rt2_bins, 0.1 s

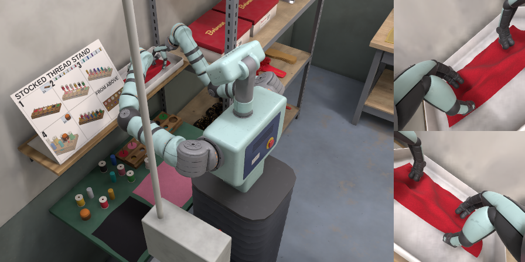R 581 -194 450, -2 27 -96, 100 8 0, 42, tips 13 12 104, 18 67 105, 3 67 105. L 585 -69 450, -1 -21 -98, -100 4 0, 38, tips 13 -14 104, 18 -64 105, 3 -64 105. Base. Camera -525 885 1544, 45 -55 -71, -79 -62 -2

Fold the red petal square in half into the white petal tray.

0 128 129 126 128 128 128 122 128 128 128 128 128 128 128 128 128 128 128 125 128 128 128 134 128 128 128 128 128 128 128 128 128 128 128 128
